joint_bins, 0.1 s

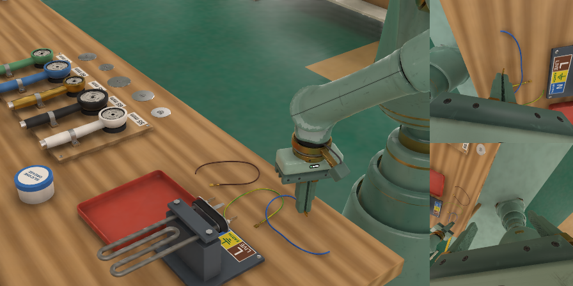R joints 130 0 -93 80 -95 114 -138, 406 66 393, 0 0 -100, 0 -100 0, 110. L joints 21 101 -54 120 -117 58 127, 283 477 49, 1 0 -100, 91 43 1, 3. Torso joints 325. Camera 281 1353 753, 16 -82 -55, -98 -20 1

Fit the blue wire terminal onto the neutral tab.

128 128 128 128 128 128 128 255 127 124 141 121 132 142 87 1 128
